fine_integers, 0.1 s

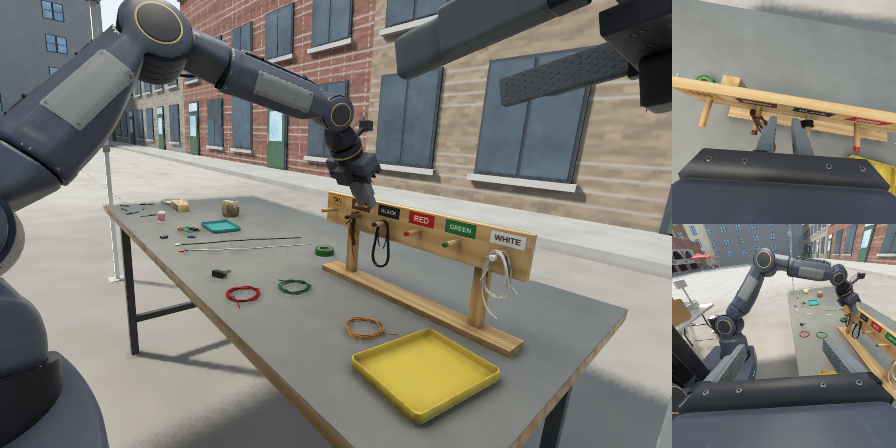R 389 -163 1199, -11 97 -24, 99 11 -1, 110. L 704 313 1025, 55 11 -83, 19 -98 0, 20. Camera 186 -308 1152, 56 80 -22, 82 -57 5
38914,-16294,119891,-12964,-14321,-10035,11000,70420,31302,102545,-29358,-2791,-9005,2038

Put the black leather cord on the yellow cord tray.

38928,-16283,119888,-12960,-14335,-10039,11000,70381,31257,102556,-29358,-2794,-9022,2038
